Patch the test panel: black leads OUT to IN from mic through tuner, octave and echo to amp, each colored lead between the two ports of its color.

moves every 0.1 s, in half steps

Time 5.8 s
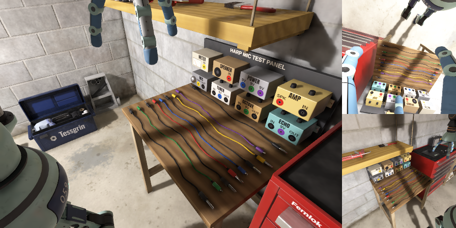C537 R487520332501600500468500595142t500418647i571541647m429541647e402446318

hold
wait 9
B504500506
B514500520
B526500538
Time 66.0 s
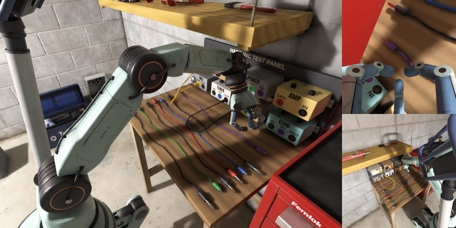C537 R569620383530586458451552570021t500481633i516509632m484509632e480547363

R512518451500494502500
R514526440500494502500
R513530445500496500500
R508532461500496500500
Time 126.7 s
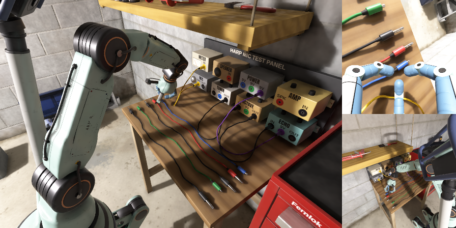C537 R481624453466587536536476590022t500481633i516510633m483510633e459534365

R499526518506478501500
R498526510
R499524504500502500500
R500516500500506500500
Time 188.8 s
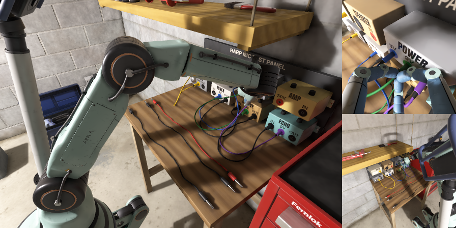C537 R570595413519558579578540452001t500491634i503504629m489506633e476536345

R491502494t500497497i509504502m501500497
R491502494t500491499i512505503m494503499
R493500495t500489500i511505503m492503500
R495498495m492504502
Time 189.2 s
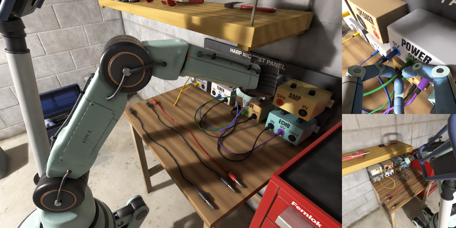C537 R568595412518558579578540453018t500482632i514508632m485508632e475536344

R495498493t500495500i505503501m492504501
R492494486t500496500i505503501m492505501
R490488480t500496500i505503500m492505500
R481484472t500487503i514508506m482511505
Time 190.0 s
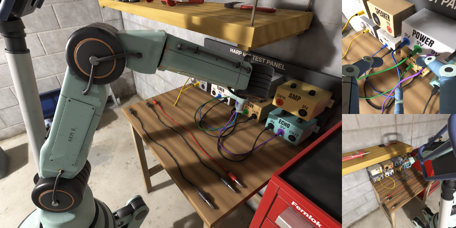C537 R557589400518559579579539453077t500457646i539523646m456526646e465528340

R457496461481486482500m506496501
R464504463471476470500t500499500
R472514464461464460500t500486500i495497495m505498498
R480524466452452454500t500499500i490494488m511494488
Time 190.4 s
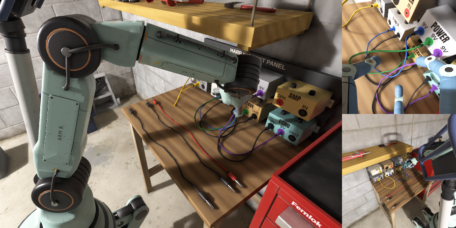C537 R550592391519572567594506467075t500450647i537521644m462522646e456524339

R486528467446446451500t500509494i489493487
R488528467444440454500t500512495i490494491m510494489
R486530467443436458500t500510493i490495496m509495495
R488530465444436465500t500512490i491495498m509494497
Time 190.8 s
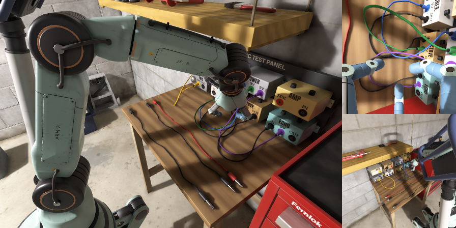C537 R547599383521588542593468518046t500463640i524514633m475515634e452522339

R486530467443434471500t500511491i495497499m506497499
R486530467441430476500t500509494i495497499m505497499
R486530467441428480500t500505498i496498500m505497500
R486532465440426486500t500504500
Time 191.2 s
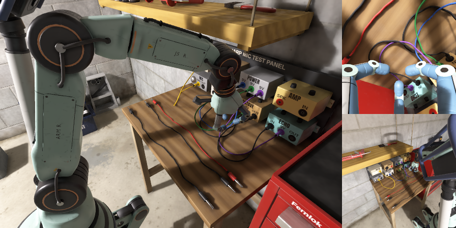C537 R544606375524596513561475575029t500474633i518510632m482511633e450522340

R486532467440428492500t500504500
R486532467441428499500t500507500
R486532467442428505500t500503499i498499499m503499498
R486532465441428511500t500504500i500499500m500500499
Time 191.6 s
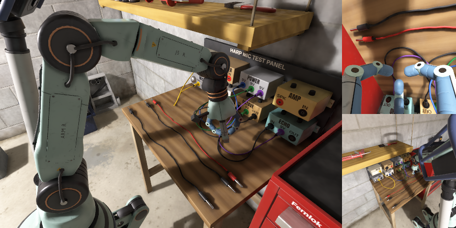C537 R541613366525595483510515598022t500479632i516509632m484509632e452523342

R488530467442430515500t500501499i497498498m503498498
R489528471448440518500t500499500i500500501m499500500
R490524476453450519500t500501500m499501501
R493518482466464516500
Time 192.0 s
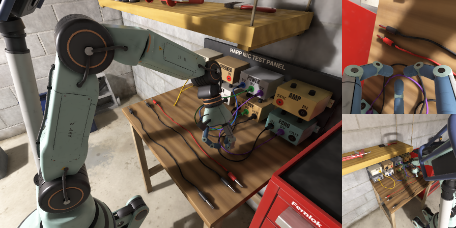C537 R539618360525588459465548581021t500480632i516509633m484509632e456525346

R494512487480478510500i501501500m499501501
R497506493491490504500
hold
hold
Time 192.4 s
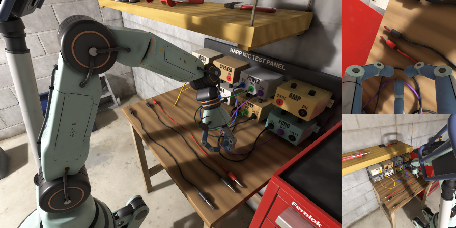C537 R539619358526586455458552575021t500481632i516510633m484510632e457526347

R502504488500510500500
R505508474500522500500
R508514459502536500500
R509520445502548500500
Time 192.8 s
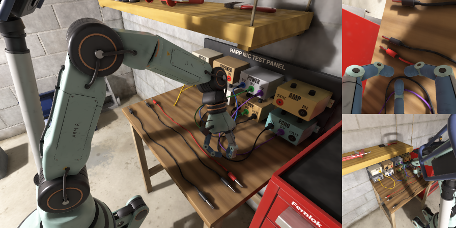C537 R540622351516586452474551582022t500481632i516510633m484510632e460527347

R509526445498544500500
R509530455498534500500
R503530472498518500500
R503528486
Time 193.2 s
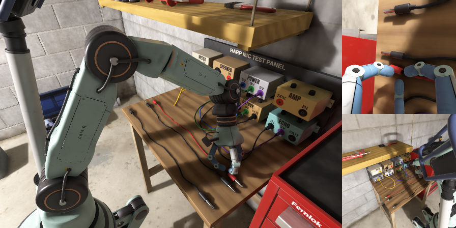C537 R541628343505586449491552585022t500481632i516510633m484510632e467531348

R501520496500488500500
R500514498500478500500
R500508502500476500500
R500506502500480500500
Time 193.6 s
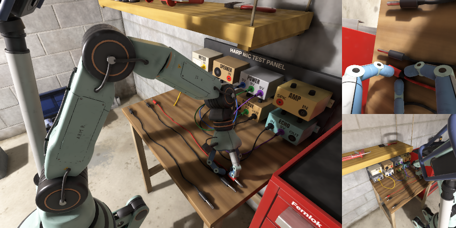C537 R541631343512586450479552583021t500481632i516509632m484509632e466531347

R502502502500488500500
R500502500
R500502500500498500500
hold
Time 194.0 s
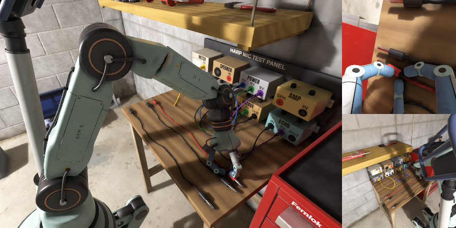C537 R541631343515586450476552582021t500481632i516509632m484509632e465530347

Rt500505501i496498501m504499501
Rt500505500
Rt500499500i496498500m504498500
Ri495497500m505497500
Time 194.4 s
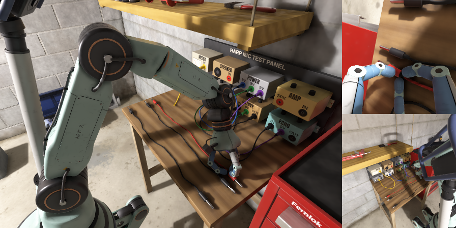C537 R541631343515586450476552582015t500483632i513507633m487507633e465530347

Ri495497499m505497499
hold
Rt500501500i499499499m501499499
Rt500504499i496498497m505498497
